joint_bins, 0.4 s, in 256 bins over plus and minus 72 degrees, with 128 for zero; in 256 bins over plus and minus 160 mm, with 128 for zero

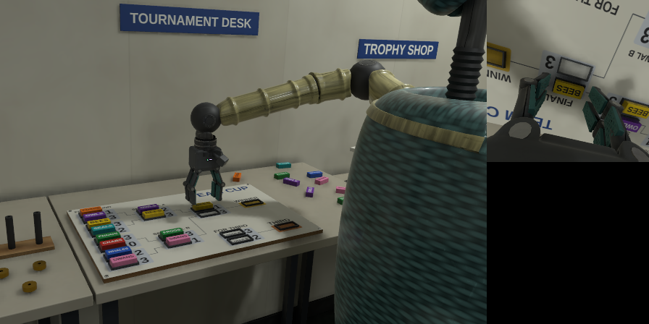R joints 105 30 69 99 101 75 76, 755 -48 44, 0 0 -100, 19 98 0, 70. Torso joints 547. Base. Camera -266 729 545, 71 -64 -29, -66 -75 5

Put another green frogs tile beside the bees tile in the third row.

132 140 126 138 127 129 127 160 128 128 128 128
